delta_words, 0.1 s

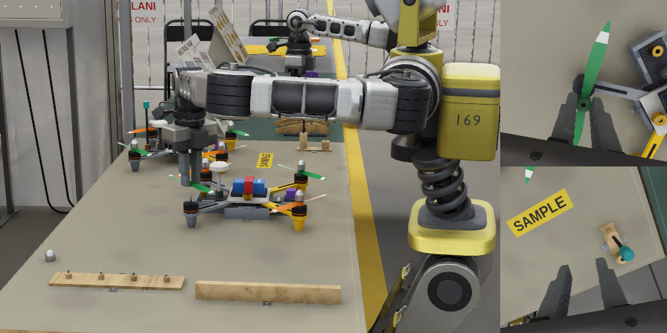R 133 451 2227, 0 100 -1, 32 1 95, 30. L -125 511 1645, 0 100 0, 76 0 65, 17. Base. Camera 619, 0 28 96, 100 0 0

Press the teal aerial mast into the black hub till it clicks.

R right 16 up 2 away 40 cw 1 L right 0 tipaway 0 close 17
